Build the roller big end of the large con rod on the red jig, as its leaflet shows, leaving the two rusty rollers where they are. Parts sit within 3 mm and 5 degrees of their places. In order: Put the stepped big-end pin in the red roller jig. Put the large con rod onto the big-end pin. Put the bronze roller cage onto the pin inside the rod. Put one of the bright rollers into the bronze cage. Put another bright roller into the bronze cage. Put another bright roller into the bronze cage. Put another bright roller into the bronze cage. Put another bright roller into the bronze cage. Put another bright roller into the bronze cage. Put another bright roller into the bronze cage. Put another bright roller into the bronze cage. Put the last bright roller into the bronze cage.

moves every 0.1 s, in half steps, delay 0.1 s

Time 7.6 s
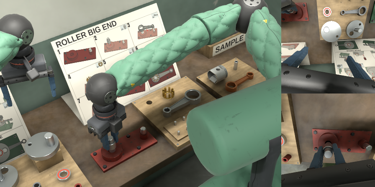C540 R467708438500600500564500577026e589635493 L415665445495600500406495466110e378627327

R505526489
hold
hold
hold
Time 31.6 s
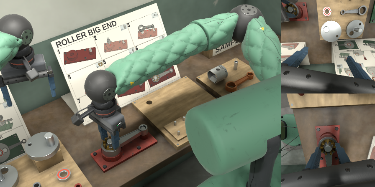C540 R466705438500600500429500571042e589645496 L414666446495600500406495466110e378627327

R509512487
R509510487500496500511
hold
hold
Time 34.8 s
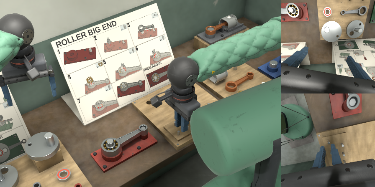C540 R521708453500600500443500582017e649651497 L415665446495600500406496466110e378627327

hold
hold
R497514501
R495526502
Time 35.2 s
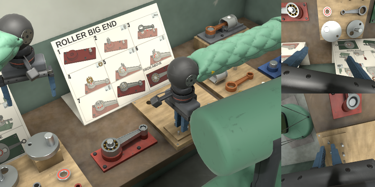C540 R521708454500600500443500582017e649652497 L415666446495600500406496466110e378627327

R496524503
R501512503e409512517
R502504501
hold
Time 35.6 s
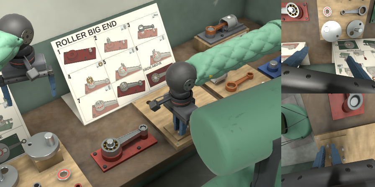C540 R520712454500600500443500582017e648653498 L415665446495600500406496466110e378627327

hold
R503500499500500500483
hold
hold
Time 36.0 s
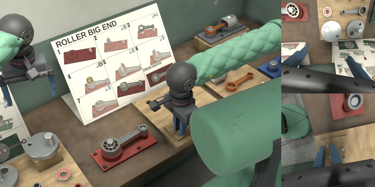C540 R520712454500600500443500582011e648653498 L415665446495600500406496466110e378627327

hold
hold
hold
R502494501
R502480501
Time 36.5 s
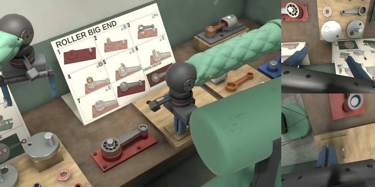C540 R520712454500600500443500582006e648653498 L415665446495600500406496466110e378627327

R496464498
R485452495
R461450489
R433462482
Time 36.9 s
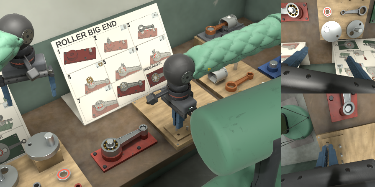C540 R517703453500600500443500582006e646649497 L415665446495600500406495466110e378627327

R411474476e312488513
R403482474
R403486474
R404488472
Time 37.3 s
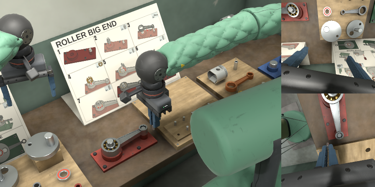C540 R497698449501600500443501582006e625642499 L414666446495600500406496466110e378627327

R414486470
R420486469
R434494471
R454506475
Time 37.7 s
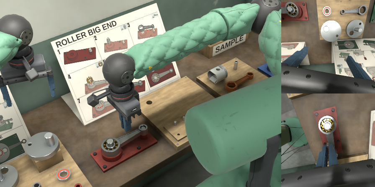C540 R475696443501600500443500582006e600639496 L414666446495600500406496466110e378627327

R474516480
R492520485
R504516487
hold
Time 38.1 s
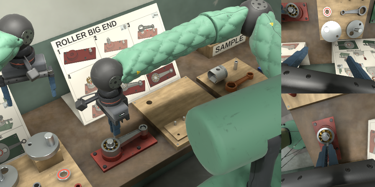C540 R471699442500600500444500583006e595641496 L415665446495600500406495466110e378627327

hold
hold
R508512484
R509518482500496500500
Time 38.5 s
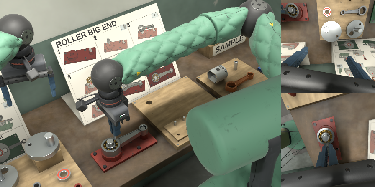C540 R471700442500600500444500583006e595641496 L415666445495600500406496466110e378627327

R508516484
R509510487
R508506488
hold
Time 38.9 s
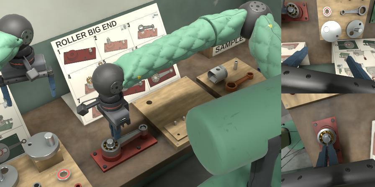C540 R471702442500600500443500582006e595643496 L415666446495600500406495466110e378627327

hold
R507502486
Re415528487
R508506488
R507508490
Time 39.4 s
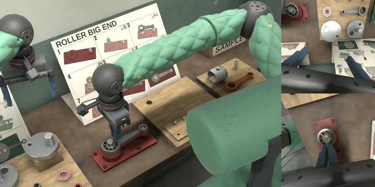C540 R471702441500600500443500582006e595642496 L415666446495600500406495466110e378627327

R507510490
R508510488
R508510488
R506508487
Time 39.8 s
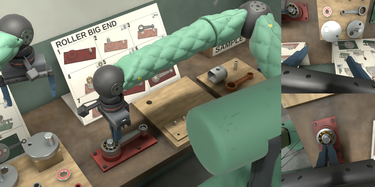C540 R471704442500600500443500582006e595642496 L415666446495600500406495466110e378627327

R506506487
hold
hold
hold
R508510488
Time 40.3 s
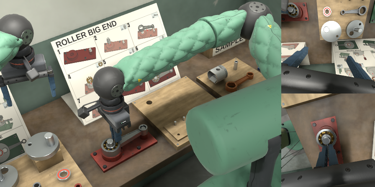C540 R471705442500600500443500582006e595643497 L415666446495600500406495466110e378627327

R508518488500496500511
R506516487
hold
hold
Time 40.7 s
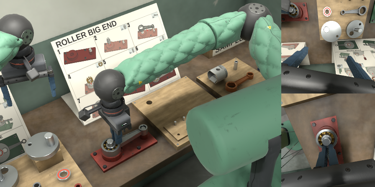C540 R471707442500600500443500582016e595644497 L415666446495600500406495466110e378627327

R507498490
R508484488
R510470489501496498500
R522466496501486498500
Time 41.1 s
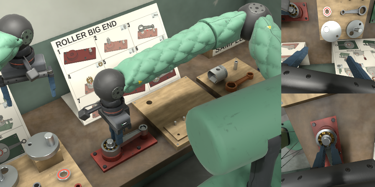C540 R471705442500600500443500582017e595642496 L415666446495600500406495466110e378627327

R540468504500474500500
R566484520500470500500
R587500532500470500500
R596510537498470499500
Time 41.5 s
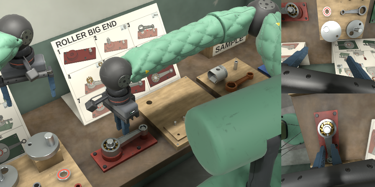C540 R481699447500600501430500571017e610644499 L414666446495600500406496466110e378627327

R596510537500470500500e509542509
R593510538500470500500
R589510540501470498500
R582512541501472498500
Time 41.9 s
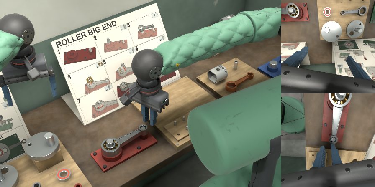C540 R501701456499600500416499554017e633649499 L415665445495600500406495466110e378627327

R573512541498472499500
R555518532498472499500
R538526521501474498500
R519524512501478498500
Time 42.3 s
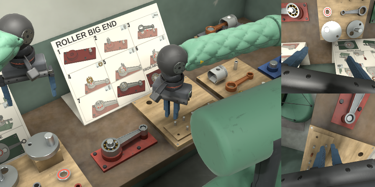C540 R516705464500600500406500535017e648656498 L415665446495600500406496466110e378628327

R506516505500484500500e415518518
R504510502
hold
hold
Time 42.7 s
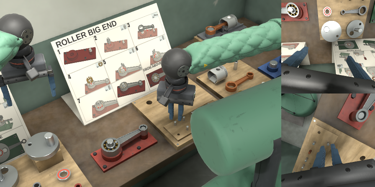C540 R517708465500600500403500526017e649657498 L414666446495600500406496466110e378627327

hold
R502510501
R501522503
R501520503
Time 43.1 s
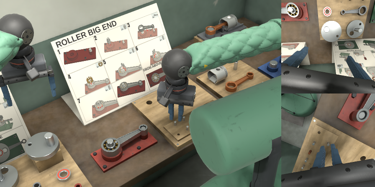C540 R518710465500600500403500526017e649658498 L415665446495600500406496466110e378627327

R501510503
hold
hold
R502500501500500500483
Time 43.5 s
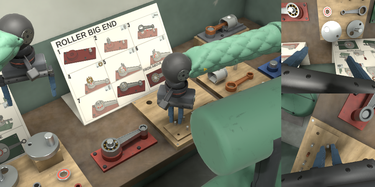C540 R517712465500600500403500526017e649659498 L415665446495600500406496466110e378627327

hold
hold
hold
R503498499
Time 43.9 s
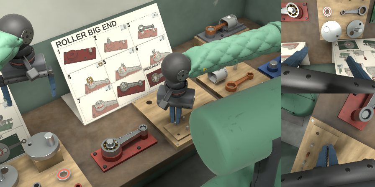C540 R517712465500600500403500526006e649659498 L415665446495600500406496466110e378627327

R503486499
R500472500
R491458496
R475448487
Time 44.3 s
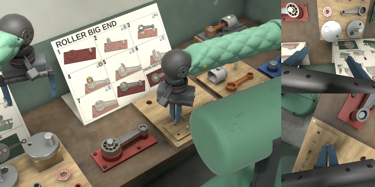C540 R517706465500600500403500526006e648656498 L415665446495600500406496466110e378627327

R445454475
R419470466e310484517
R404480459e302486511
R402486455
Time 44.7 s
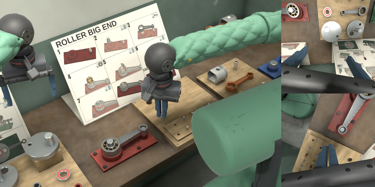C540 R500698458501600500404501526006e628649500 L415665446495600500406496466110e378628327

R404486454
R408484452499498502500
R417486452
R428490457
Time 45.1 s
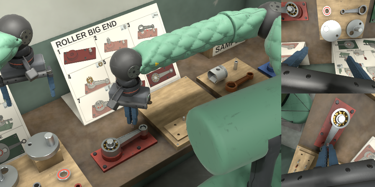C540 R479696449501600500403501526006e605645498 L414666446495600500406496466110e378627327

R445500462
R466514465
R486520475
R501518480
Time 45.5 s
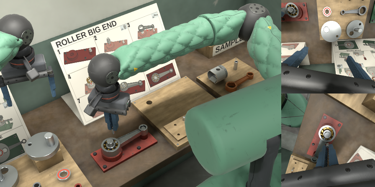C540 R469697445500600500404500527006e594645497 L415666446495600500406495466110e378627327

R506512483
hold
hold
hold
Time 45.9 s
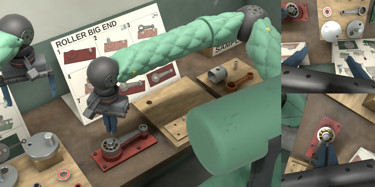C540 R468699444500600500404500527006e593646497 L415665446495600500406495466110e378627327

R509514482
R509524482
R508522484
R508516484
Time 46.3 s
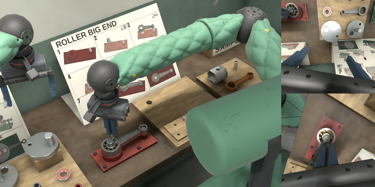C540 R468702444500600500404500527006e592648497 L415666446495600500406495466110e378627327

R508512484
R508510484
R510510485
R509510487
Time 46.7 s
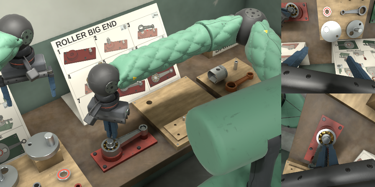C540 R468704444500600500404500527006e592649497 L415666446495600500406495466110e378627327

hold
hold
hold
R507512486
R507520486500496500511e418534486
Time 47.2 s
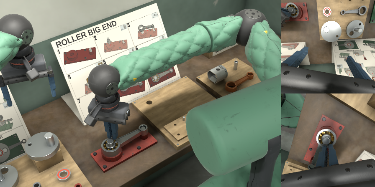C540 R468705444500600500404500527006e592650497 L415666446495600500406495466110e378627327

R507516486e416534485
R507504486
hold
hold
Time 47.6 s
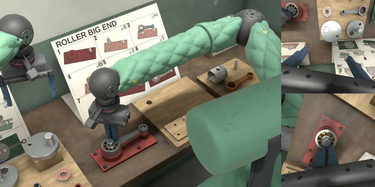C540 R468707444500600500404500527006e592650498 L415666446495600500406495466110e378627327

hold
R510500485
R510486485
R512470486500494500500
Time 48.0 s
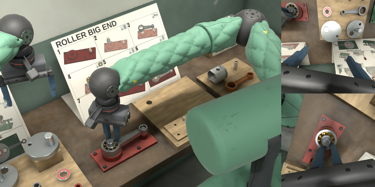C540 R468707444500600500404500527017e592649497 L415666446495600500406495466110e378627327

R523464489500486500500
R541468494501478498500
R569482505501474498500
R590498512500472500500
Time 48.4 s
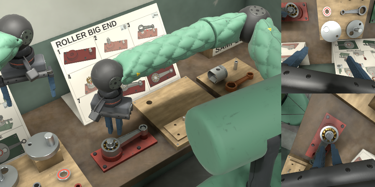C540 R473699445500600500401500517017e601647498 L414666446495600500406496466110e378627327

R600508514500472500500
R599508516500474500500e507540508
R597510517500474500500e508536506
R594510518501474498500
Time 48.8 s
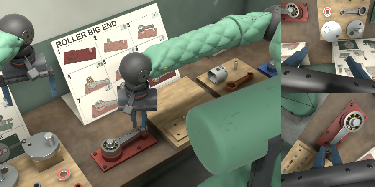C540 R494700451499600500400499498017e623651500 L415665446495600500406495466110e378627327

R592510522501474498500
R590508525498476499500
R585506527498476499500
R578510523500476500500
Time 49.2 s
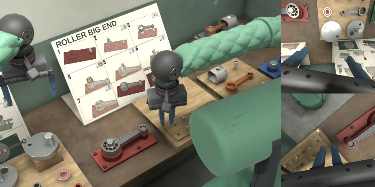C540 R515702455500600500402500479017e645657499 L415665446495600500406496466110e378627327

R556518517500476500500e473526509
R538524513501478498500e446524513
R521522506501482498500
R507518504498486499500
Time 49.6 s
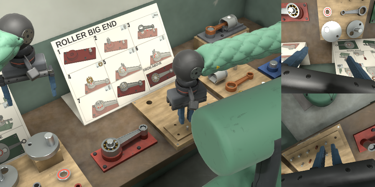C540 R526706459500600501408500462017e655661497 L415665445495600500406496466110e378628327

hold
hold
hold
hold
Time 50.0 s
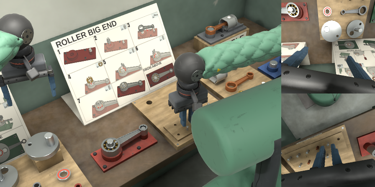C540 R526708459500600500409500458017e655662497 L415666446495600500406496466110e378628327

R504512500
R504522502
R503520504
R501512503
